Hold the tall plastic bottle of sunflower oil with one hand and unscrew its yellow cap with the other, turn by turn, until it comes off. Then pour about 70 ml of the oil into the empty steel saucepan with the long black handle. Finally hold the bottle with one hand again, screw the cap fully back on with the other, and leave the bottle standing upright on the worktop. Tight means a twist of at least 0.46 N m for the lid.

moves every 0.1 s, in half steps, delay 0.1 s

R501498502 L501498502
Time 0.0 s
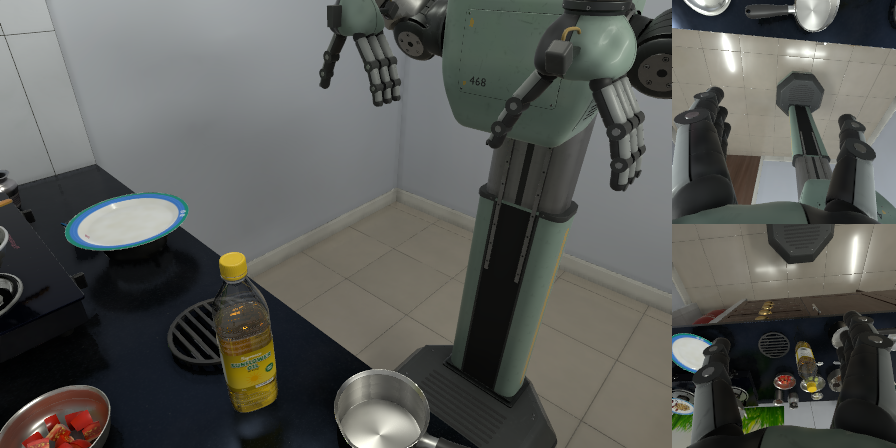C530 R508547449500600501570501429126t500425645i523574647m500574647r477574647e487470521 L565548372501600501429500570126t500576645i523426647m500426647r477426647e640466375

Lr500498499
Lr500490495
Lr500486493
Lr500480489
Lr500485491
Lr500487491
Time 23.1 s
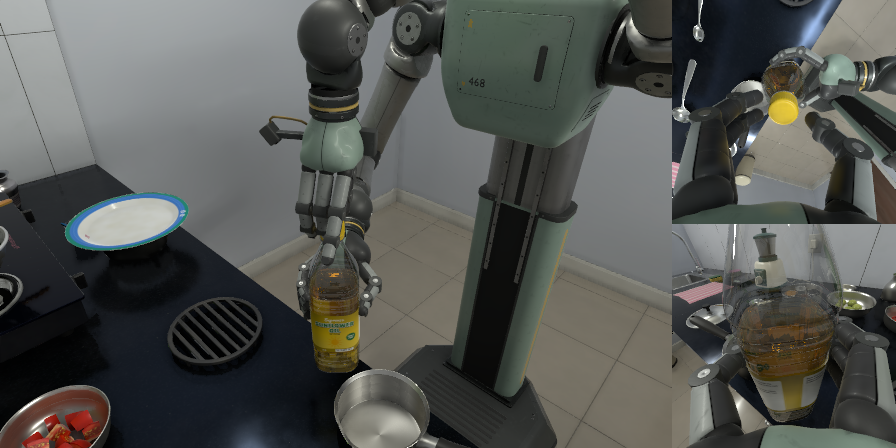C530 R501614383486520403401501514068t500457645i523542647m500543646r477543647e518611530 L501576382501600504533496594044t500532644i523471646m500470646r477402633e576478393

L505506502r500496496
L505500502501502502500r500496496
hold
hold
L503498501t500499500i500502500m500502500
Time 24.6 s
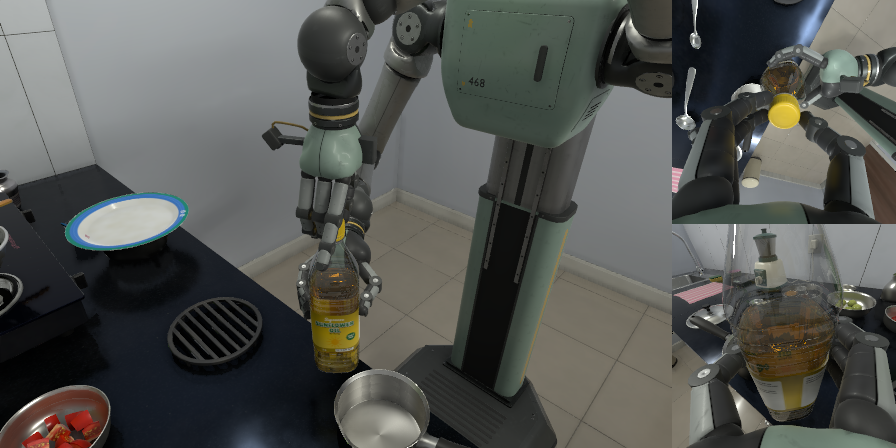C530 R501614384486520403401501514068t500457645i523542647m500543646r477543647e518611530 L501578382501600505538495592032t500525645i523480647m500475647r477402633e576478392

Lt500494498i500505498m500506498
Lt500478492i500515494m500517494r500498498
Lt500474490i500517493m500519494r500502502
Lt500474489i500518492m500520493r500505504
Lt500471487i500521491m500523492r500505504
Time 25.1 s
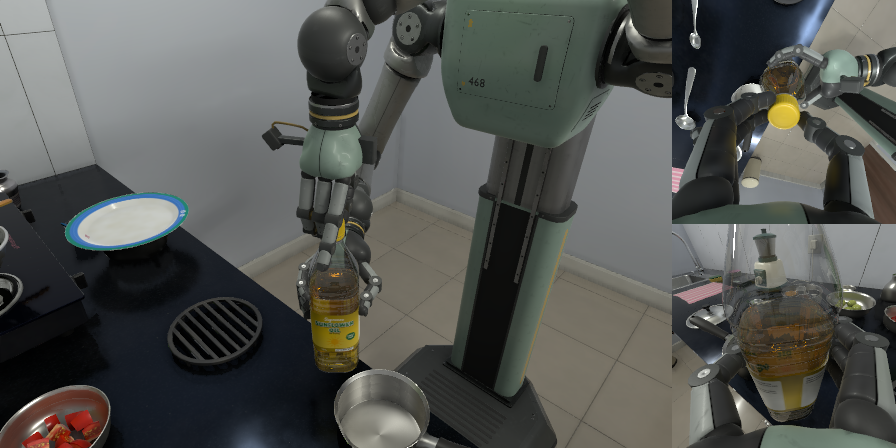C530 R501614384486520403401501514068t500457645i523542647m500543646r477543647e518611530 L501578382501600505538495593028t500523644i523482646m500477646r477404635e576478392

Lt500469484i500524489m500527490r500505504
Lt500466481i500527487m500530487r500504503
Lt500464480i500528486m500531486r500503502
L504498503500498500500t500465480
L504496503499486498500
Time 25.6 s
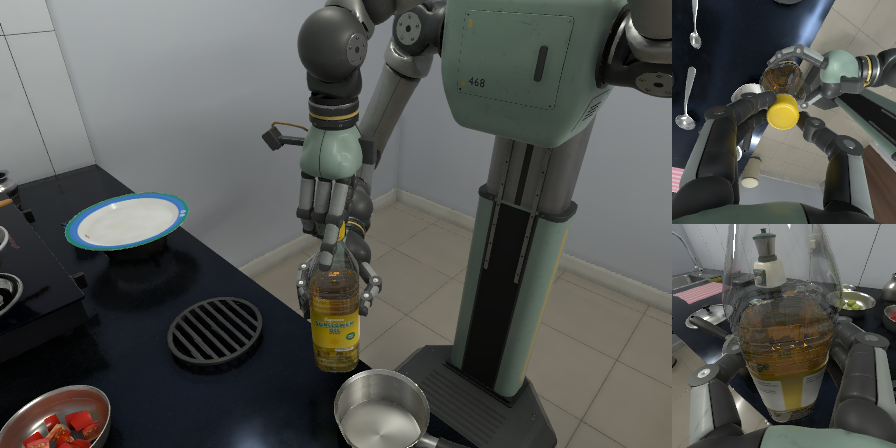C530 R501614384486520403401501514068t500457645i523542647m500543646r477543647e518611530 L501578382501600505537495593028t500522644i523483646m500476646r477410640e576478392

L505496502499472498500t500465481r500501501
L505496502500464500500
L504498503500466500500
L504498503501478497500
hold
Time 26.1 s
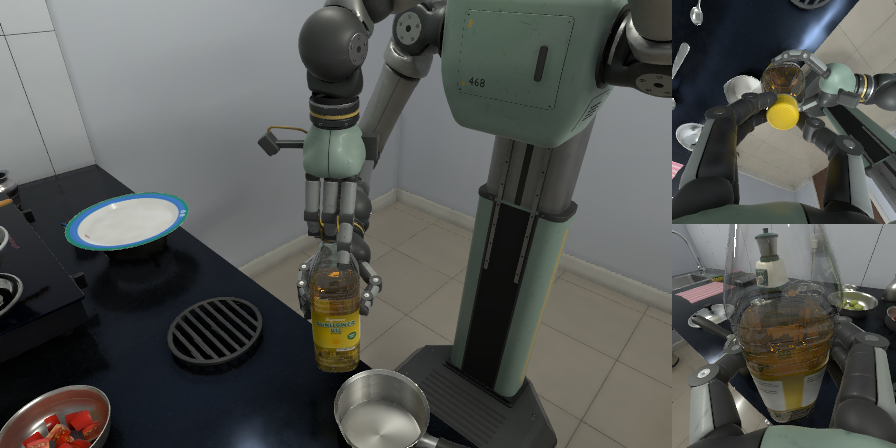C530 R501614384488520403401501513068t500457644i523542647m500543646r477543647e517611530 L501578383501600504514496599027t500521643i523484645m500476646r477412641e576479391

L505496502500494500500
hold
L504496500
L504496500500494500500
L504496503500480500500
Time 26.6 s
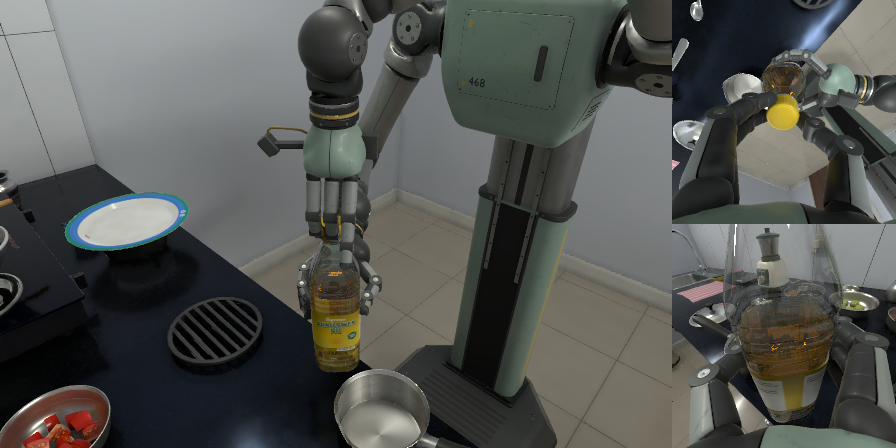C530 R501614384489520403401501512068t500457644i523542647m500543646r477543647e517611530 L501578383502600504513496599027t500521643i523484645m500476646r477413641e576480391

L504496503500468500500
L504498503500474500500
Lt500466481i500525488m500533486
hold
hold
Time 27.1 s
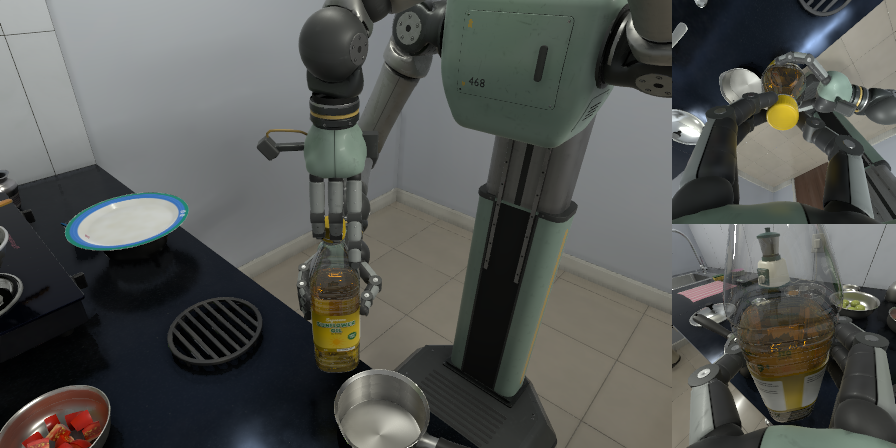C530 R501614384489520403401501511068t500457644i523542647m500543646r477543647e517611530 L501578383501600504499496600028t500521643i523484645m500476646r477413641e576480390

L505496502501478497500
L505496502501466497500
L504496503500474500500
L503496501500486500500
hold
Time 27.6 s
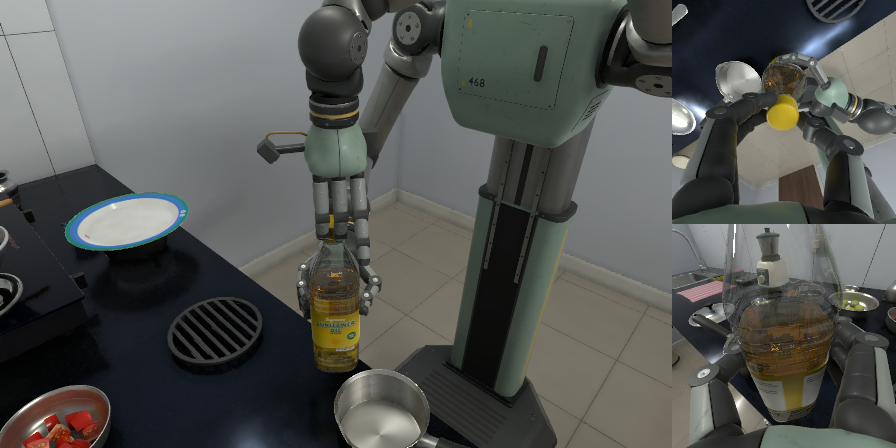C530 R501614384488520403401500512068t500457644i523542647m500543646r477543647e517611530 L501578383501600504485496599028t500521643i523484645m500476646r477413641e576481389

hold
L504498503500470500500
L505498504499442498500
L505496504501432497500
L503496505501430497500
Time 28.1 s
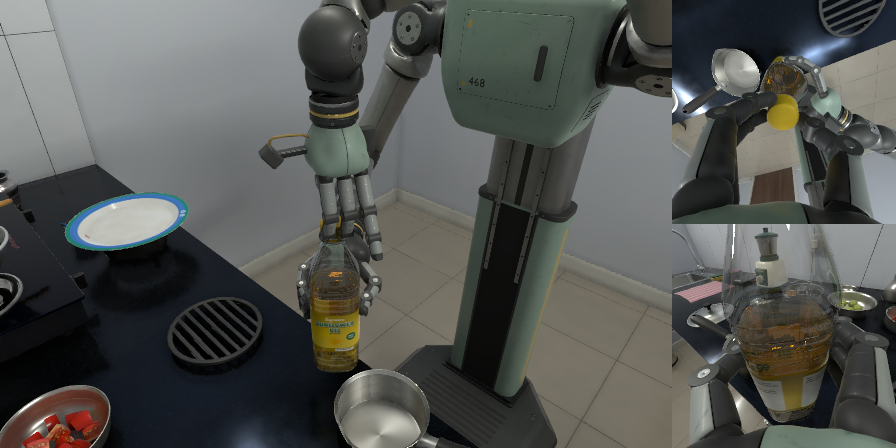C530 R501614384487520403401500513068t500457645i523542647m500543646r477543647e517611530 L501578383502600504459497591027t500521644i523484646m500476646r477413641e576482388

L501496506500414496500
L501498506500398496500
L498498505498390496500
L499496503498390496500
L499496503500388496500e491518496
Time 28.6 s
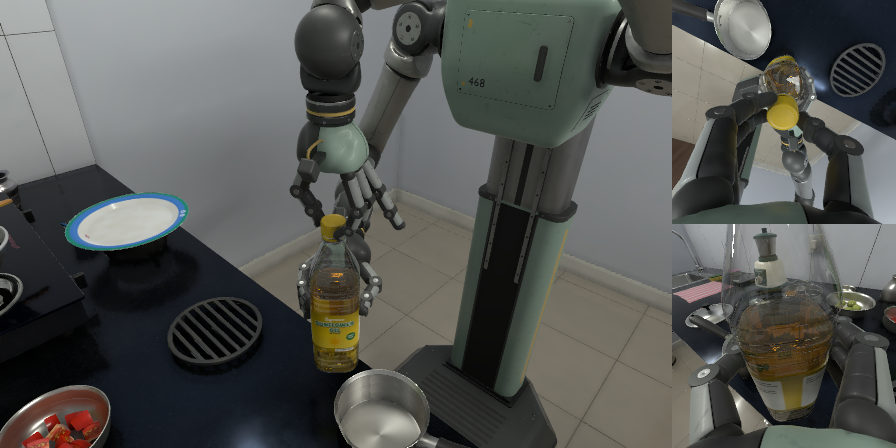C530 R501614384486520403401500514068t500457644i523542646m500543646r477543647e518611530 L500578384502600504404501527027t500521644i523484646m500476646r477413641e574488384

L499496503500388496500e493506504
L499496503498390496500e492502507
L500496500498388496500e493506504
L499498498500390496500e494506506
L501498497500390496500e494504506
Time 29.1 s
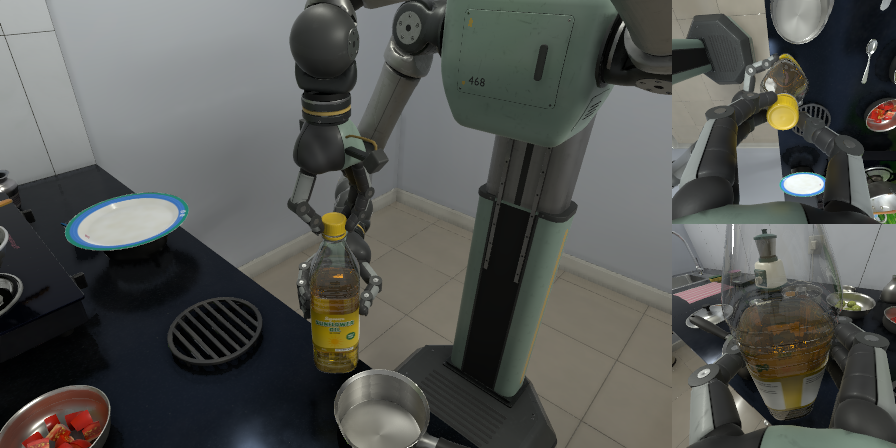C530 R501614384486519403401500514068t500457644i523542646m500543646r477543647e518611530 L499577384502600504428504431027t500521643i523484646m500476646r477413641e572491384

L501496497498388496500e496502505
L503496496498386496500e496504502
L503496496500388496500e496506502
L504496495500390496500e496504502
L505498497500388496500e496504502
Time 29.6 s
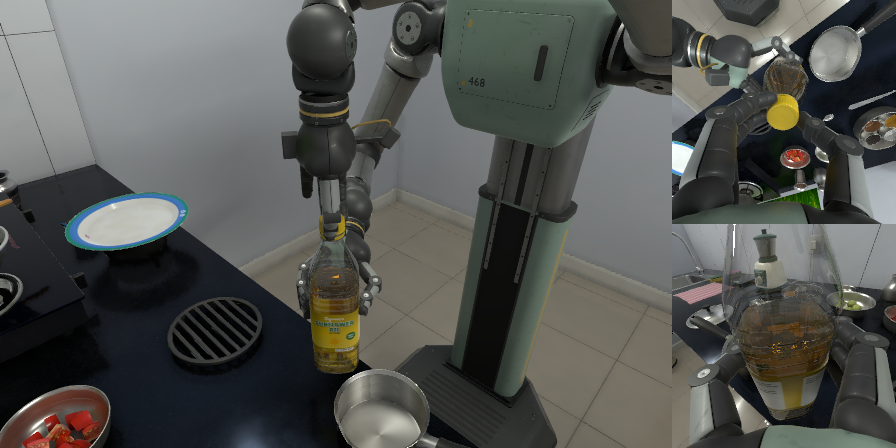C530 R501614384486519403401501514068t500457644i523542646m500543646r477543647e518611530 L498577383502600505524504403027t500521643i523484646m500476646r477413641e572491385

L505496497498390496500e497504499
L508496498498388496500e499504498
L508496498500388496500e499502498
L508496498500388496500e500502500
L509496500500388496500e501502497
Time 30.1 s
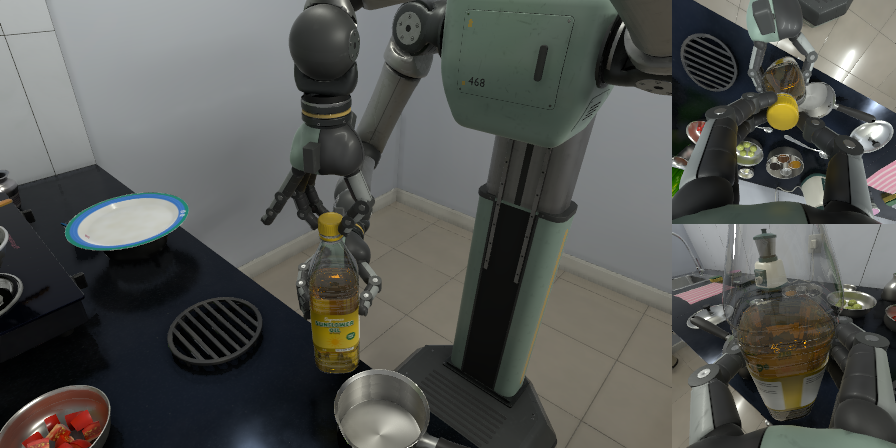C530 R501614384487519403401501514068t500457644i523542646m500543646r477543647e518611530 L499577382502600504596499471027t500521643i523484646m500476646r477413641e572491384

L510498501498388496500e501504497
L508496502498394496500e502498499
L505490502499434498500
L505486502
L505490502t500466482m500533485
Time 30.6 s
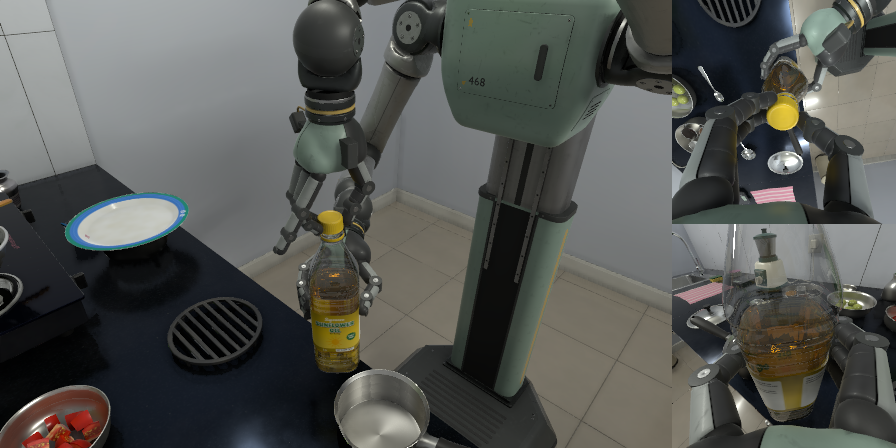C530 R501614383487520403401501514068t500457644i523542646m500543646r477543647e518611530 L500576382502600504587497549027t500521643i523484646m500476646r477413641e574490383

hold
hold
hold
hold
hold
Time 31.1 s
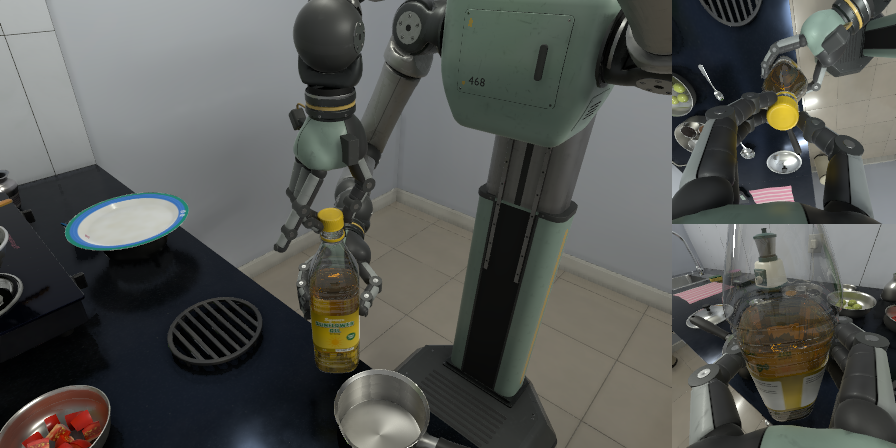C530 R501614384487520403401501514068t500457644i523542646m500543646r477543647e518611530 L500575382502600504587497549027t500521644i523484646m500476646r477413641e574489383

hold
L505500502
hold
hold
hold
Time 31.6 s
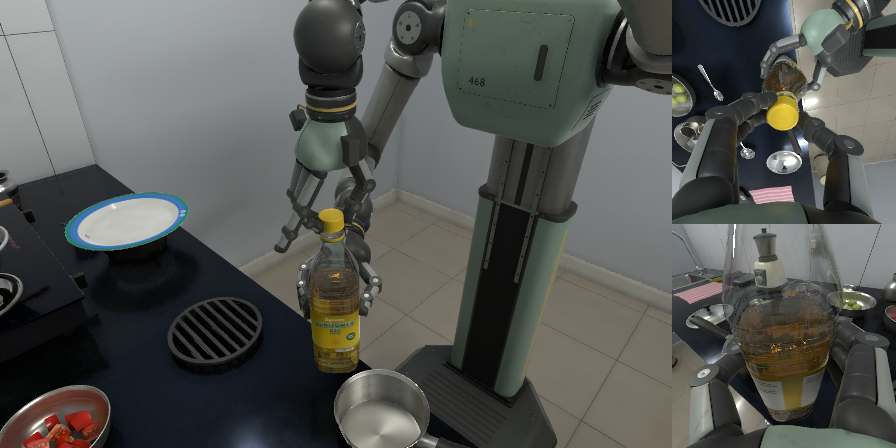C530 R501614384487520403401501514068t500457644i523542646m500543646r477543647e518611530 L500576382502600504587497549027t500521644i523484646m500476646r477413641e574490383

L503484501
R503494501501500502500 L503470501
R499494498502500508500 L504464500
R494492494503500514500 L504466500
R488492486506502524500 L504478500
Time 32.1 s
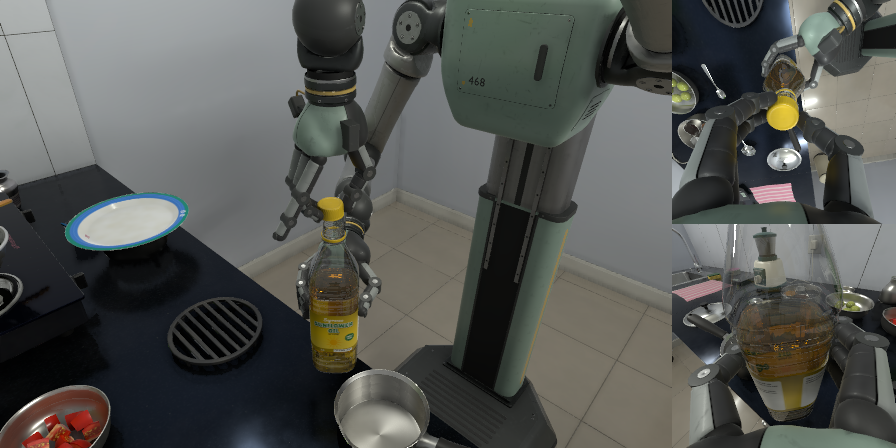C530 R500614383486520403401497514068t500457644i523542646m500543646r477543647e518611530 L500570381501600504587497549027t500521644i523484646m500476646r477413641e574487385

R481490483507502533500
R478494480509502536500
R479494479509502536500
R482498480509504536500 L504498503
R480500481508504539500
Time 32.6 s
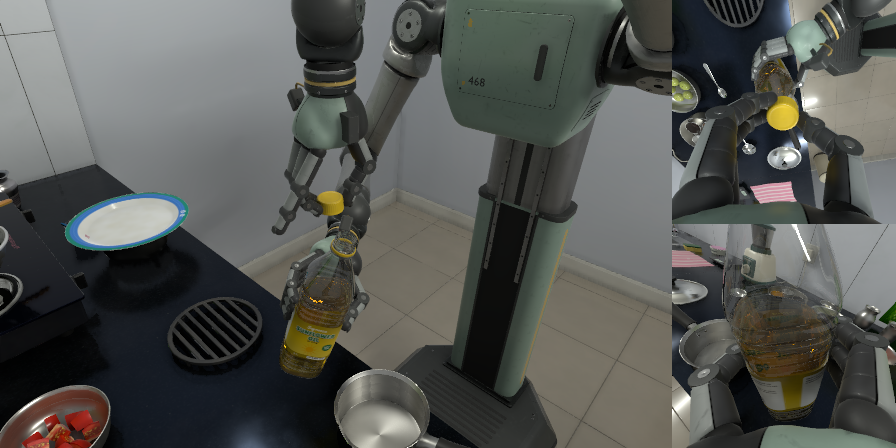C530 R494614378478520405407466515068t500457645i523542646m500543646r477543647e515610524 L500568381502600504587497549027t500521644i523484646m500476646r477413641e574486385

R481502483510502538500
R481502483510502538500
R483504482509502536500
R484502479508502539500
R487502480508502539500e487496468
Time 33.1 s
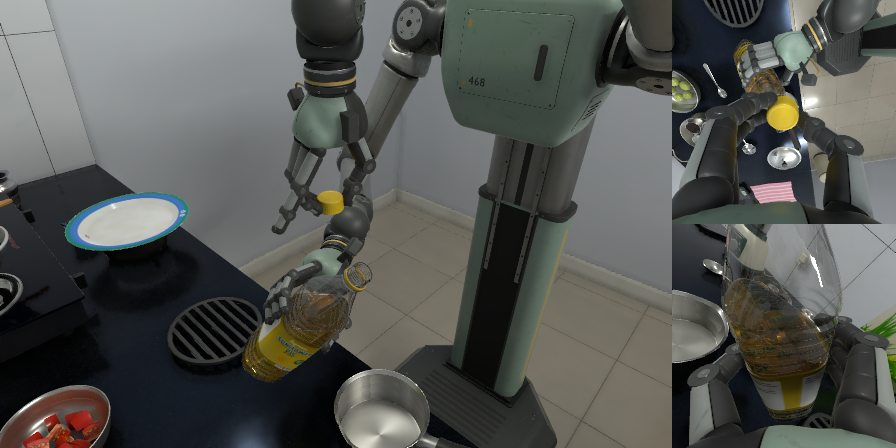C530 R488616372469518407425436513068t500457644i523542646m500542646r477543647e513610517 L500568381502600504587497549027t500521644i523484646m500476646r477413641e574486386

R488504482510504538500e487494468
R488516482510504538500
R489528481510502538500
R490542482509502536500
R491546484509502536500
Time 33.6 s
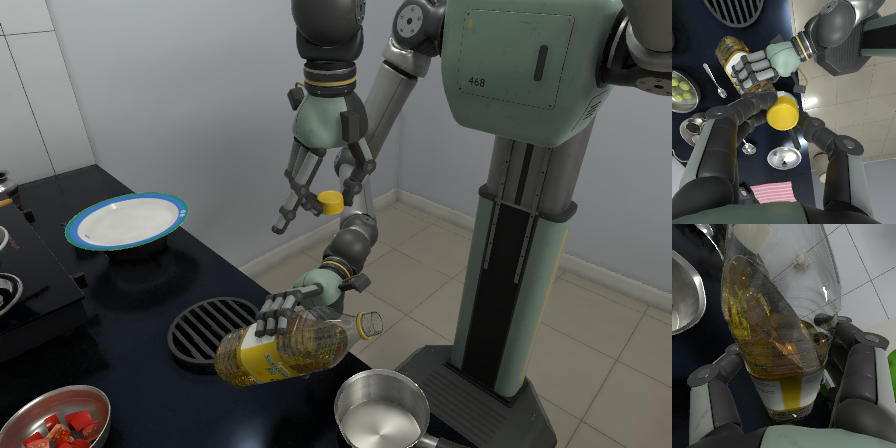C530 R484622366461512409452413509068t500456644i523542646m500542646r477542647e511609510 L500568381502600504587497549027t500521644i523484646m500476646r477413641e574486386

R492532490508502532500
R495510498507500528500
R495496503506500519500 Lm500534484
R497494504505500513500t500544486r500476496
hold
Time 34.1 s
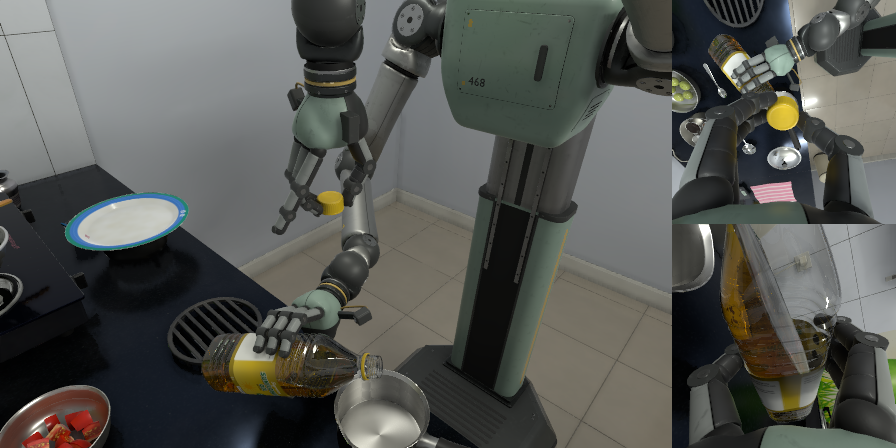C530 R482628364458507409474404504068t500456644i523541646m500542646r477542647e512609505 L500568381502600504587497549027t500521644i523484646m500476646r477413641e574486386

hold
R501494502
hold
hold
hold
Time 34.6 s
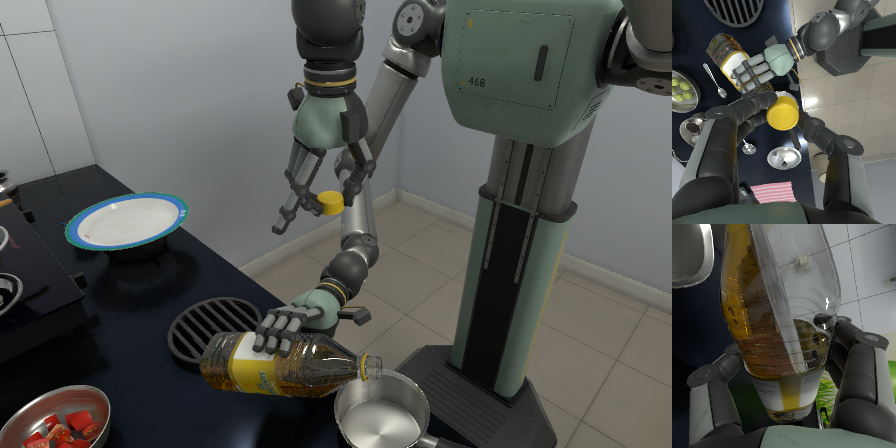C530 R481628364458507409475403504068t500456644i523541646m500542646r477542647e511609505 L500568381502600504587497549027t500521644i523484646m500476646r477413641e574486386

hold
hold
hold
hold
hold
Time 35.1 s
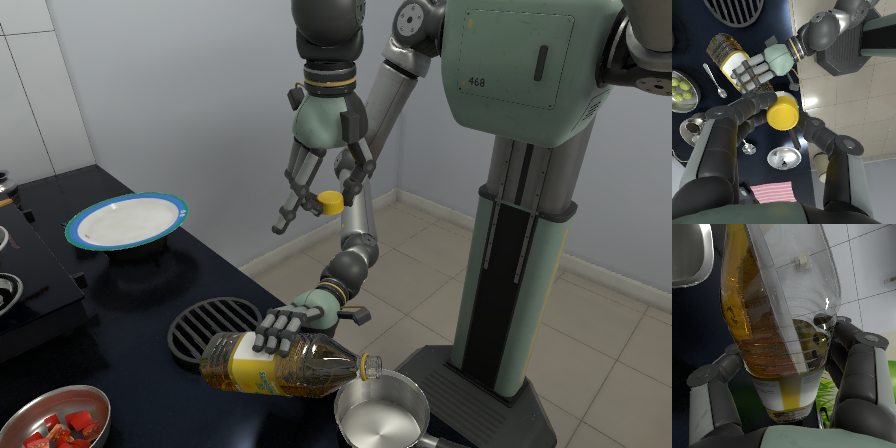C530 R481628364458507409475403504068t500456644i523541646m500542646r477542647e511609505 L500568381502600504587497549027t500521644i523484646m500476646r477413641e574486386

hold
hold
hold
hold
hold
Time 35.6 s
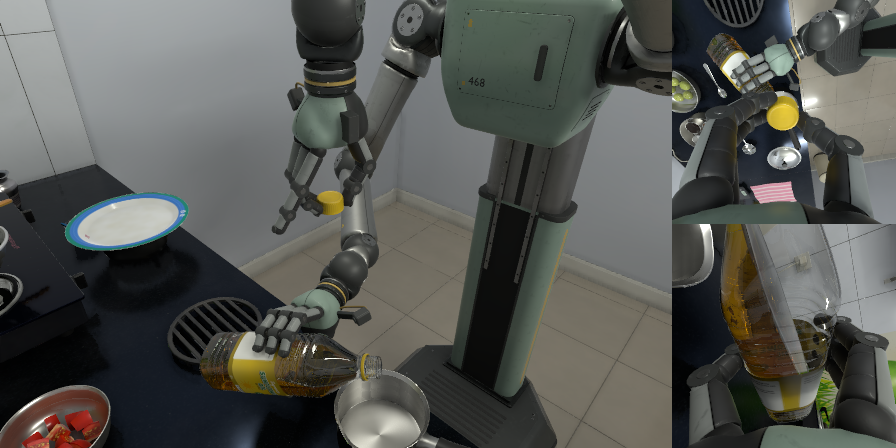C530 R481628364458507409475403504068t500456644i523541646m500542646r477542647e511609505 L500568381502600504587497549027t500521644i523484646m500476646r477413641e574486386

hold
R503490501501500506500
R501486502503500510500
R501482502504500511500
R499482503504500511500
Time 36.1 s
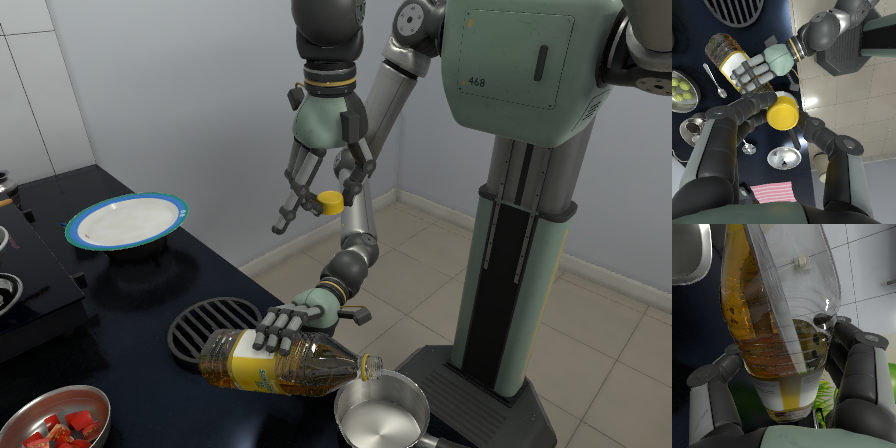C530 R481627364458506409479402503068t500456644i523541646m500542646r477542647e511608505 L500568381502600504587497549027t500521644i523484646m500476646r477413641e574486386

R501482502503500510500
R501482502503500510500
R501486502502500508500
R501488502501500506500
hold
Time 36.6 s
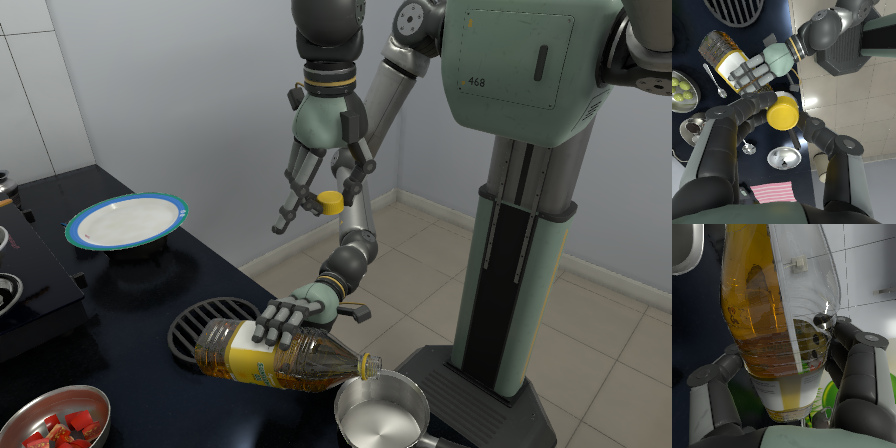C530 R481624365458505410486401501068t500456644i523541646m500542646r477542647e509608505 L500568381502600504587497549027t500521644i523484646m500476646r477413641e574486386

hold
R503494501
hold
hold
hold
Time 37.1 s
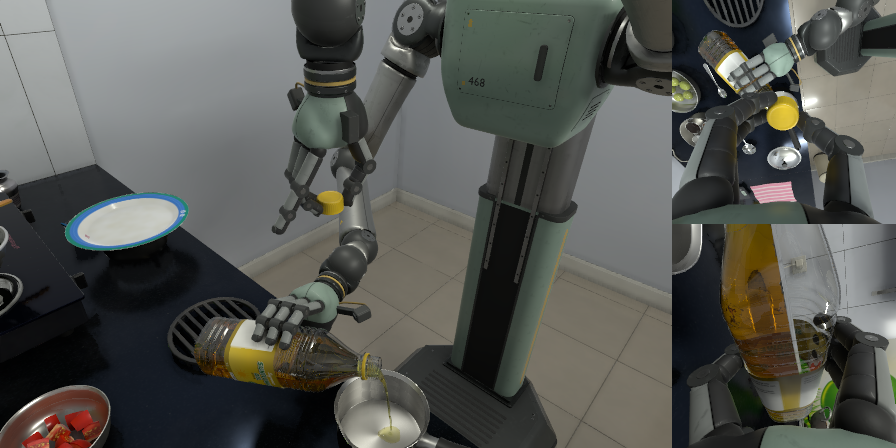C530 R481624364458505410487401501068t500456644i523541646m500542646r477542647e509607505 L500568381502600504587497549027t500521644i523484646m500476646r477413641e574486386

hold
R504494500
hold
hold
hold
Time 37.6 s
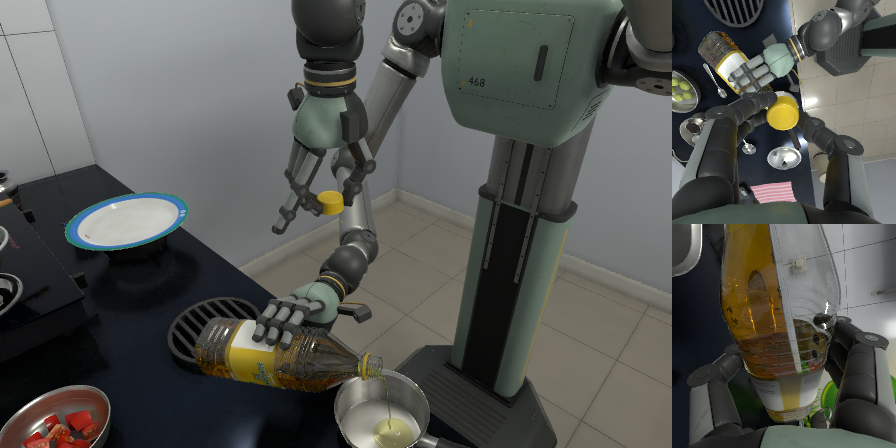C530 R481624364458505410487401501068t500456644i523541646m500542646r477542647e509608505 L500568381502600504587497549027t500521644i523484646m500476646r477413641e574486386

Lt500467483m500534483
hold
hold
hold
hold
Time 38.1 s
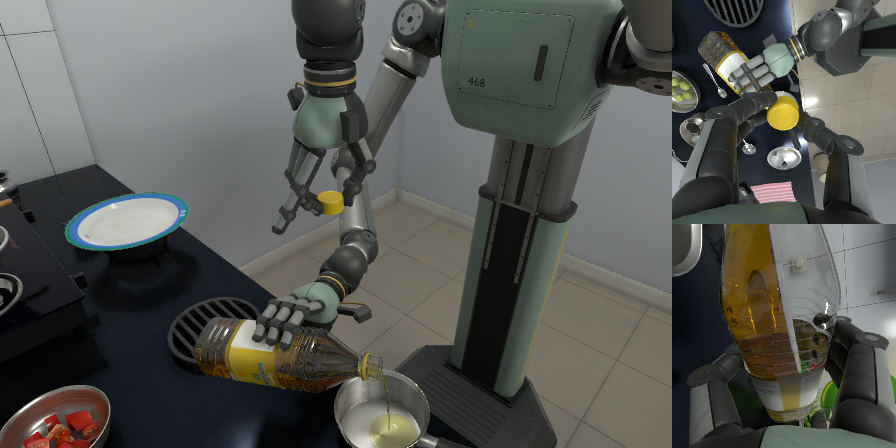C530 R481624364458505410487401501068t500456644i523541646m500542646r477542647e509608505 L500568381502600504587497549027t500521644i523484646m500477646r477413641e574486386

hold
hold
hold
hold
hold
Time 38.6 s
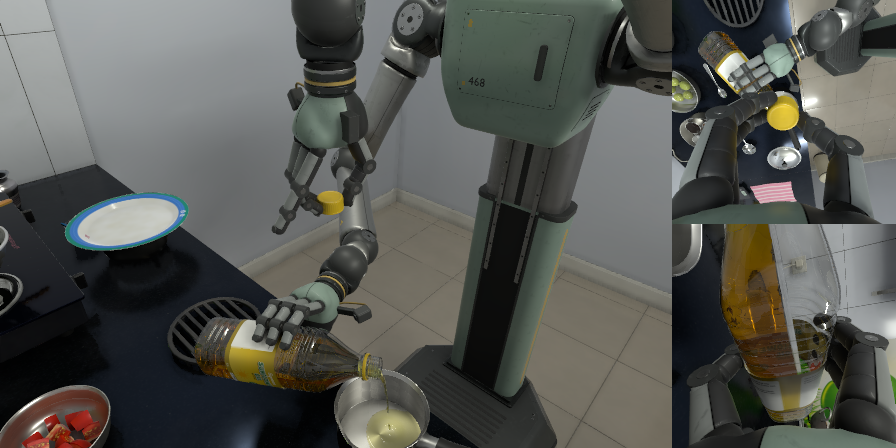C530 R481624364458505410487401501068t500456644i523541646m500542646r477542647e509608505 L500568381502600504587497549027t500521644i523484646m500477646r477413641e574486386

hold
hold
hold
hold
hold
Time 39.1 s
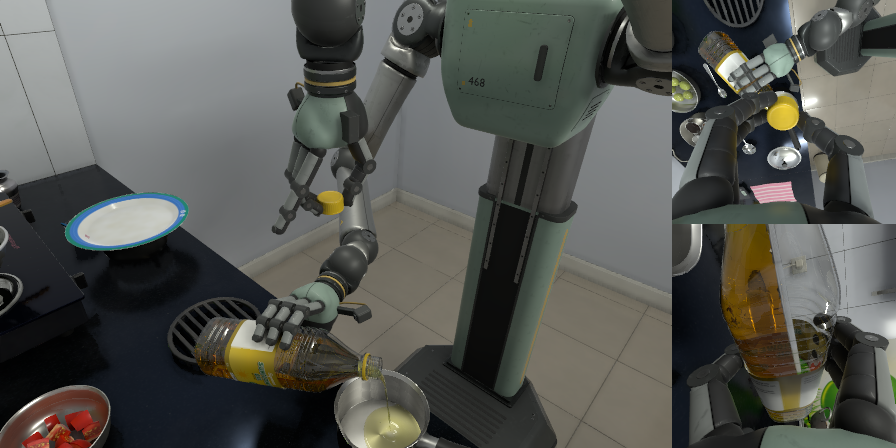C530 R481624364458505410487401501068t500456644i523541646m500542646r477542647e509608505 L500568381502600504587497549027t500521644i523484646m500477646r477413641e574486386

hold
hold
hold
hold
hold
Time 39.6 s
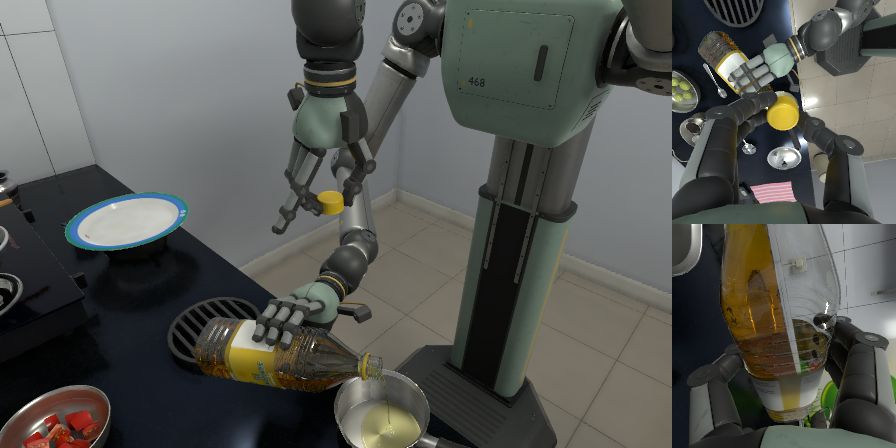C530 R481624364458505410487401501068t500456644i523541646m500542646r477542647e509608505 L500568381502600504587497549027t500521644i523484646m500477646r477413641e574486386

hold
hold
hold
hold
hold
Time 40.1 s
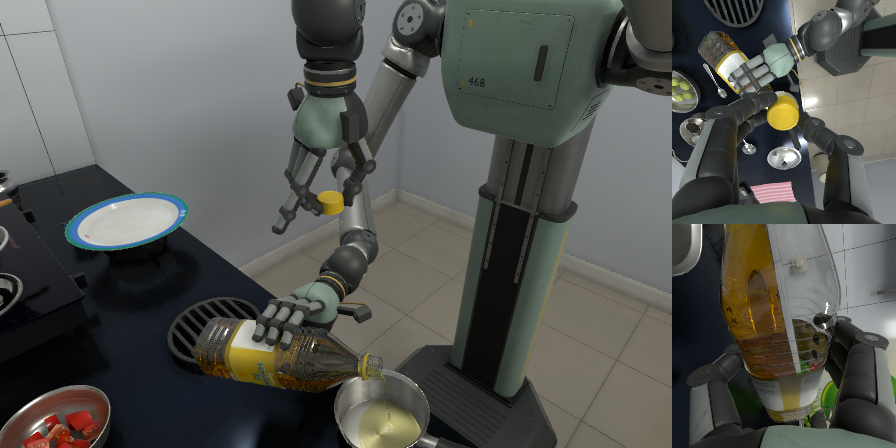C530 R481624364458505410487401501068t500456644i523541646m500542646r477542647e509608505 L500568381502600504587497549027t500521644i523484646m500477646r477413641e574486386

hold
hold
hold
hold
hold
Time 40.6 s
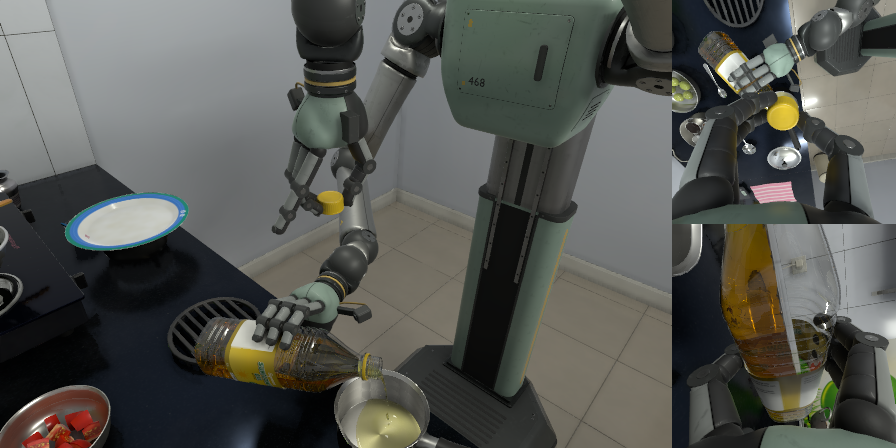C530 R481624364458505410487401501068t500456644i523541646m500542646r477542647e509608505 L500568381502600504587497549027t500521644i523484646m500477646r477413641e574486386

R503492501502500504500
hold
R501492502500500504500
R502492504
hold
